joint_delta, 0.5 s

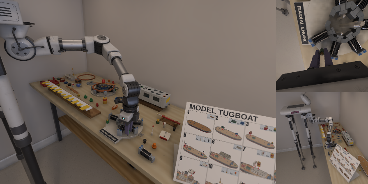R joints 22 96 113 95 85 66 -35, 455 -481 47, -1 0 -100, 98 20 -1, 15. Torso joints 670. Base. Camera 40 -805 501, 75 52 -41, 60 -80 8

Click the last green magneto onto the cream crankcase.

R500497502500503498498493 B500500500
